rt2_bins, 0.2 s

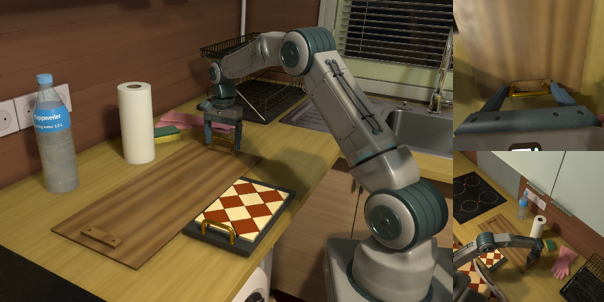R 462 -479 39, 0 0 -100, 92 -38 0, 93. Base. Camera 320 667 559, 10 -90 -43, -99 -12 2

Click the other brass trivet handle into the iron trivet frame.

0 128 128 126 128 128 128 41 128 128 128
